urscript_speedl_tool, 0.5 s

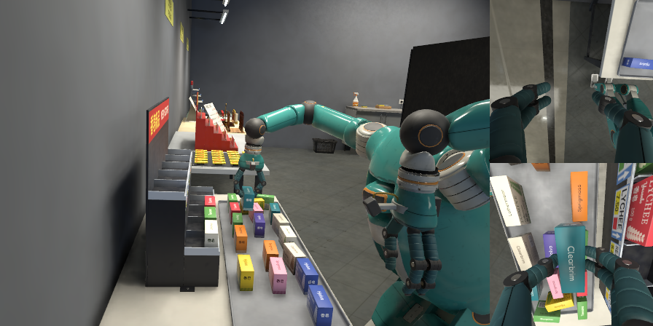R 36 405 1344, -4 100 -1, -99 -4 -10, 31, tips 0 -24 145, 12 24 146, -12 24 146. L 280 301 590, 0 100 0, -11 0 99, 62, tips 0 40 145, 12 -39 146, -12 -39 146. Base. Camera 1293, 1 21 98, 100 -6 0

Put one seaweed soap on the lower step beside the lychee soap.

speedl(in_tool([-0.109, 0.189, -0.011, -0.02, 0.00, 0.00]), a=5) # right
rq_move(222) # right
set_thumb([0.000, 0.000, 0.000]) # right
set_index([0.000, 0.000, 0.000]) # right
set_middle([0.000, 0.000, 0.000]) # right
speedl(in_tool([0.000, 0.000, 0.000, 0.00, 0.00, 0.00]), a=5) # left
rq_move(130) # left
set_thumb([0.000, 0.000, 0.000]) # left
set_index([0.000, 0.000, 0.000]) # left
set_middle([0.000, 0.000, 0.000]) # left
set_base([0.000, 0.000, 0.000])
